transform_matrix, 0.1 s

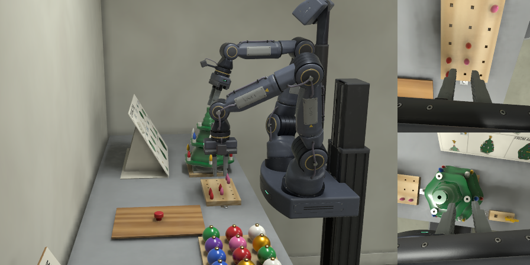R 378 -123 1123, 32 7 -94, 21 -98 0, 26. L 390 244 952, -1 -1 -100, -100 -1 1, 24. Base. Camera 605 1850 1524, -8 -96 -26, -100 9 0
right matrix: 0.924 0.210 0.319 0.378 0.198 -0.978 0.071 -0.123 0.327 -0.002 -0.945 1.123; gripper: 0.026
left matrix: 0.006 -1.000 -0.006 0.390 -1.000 -0.006 -0.005 0.244 0.005 0.006 -1.000 0.952; gripper: 0.024
base: 0.000 0.000 0.000

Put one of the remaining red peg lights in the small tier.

right matrix: 0.891 0.361 0.275 0.371 0.347 -0.933 0.099 -0.144 0.292 0.007 -0.956 1.104
left matrix: 0.006 -1.000 -0.001 0.416 -1.000 -0.006 -0.003 0.272 0.003 0.001 -1.000 0.930
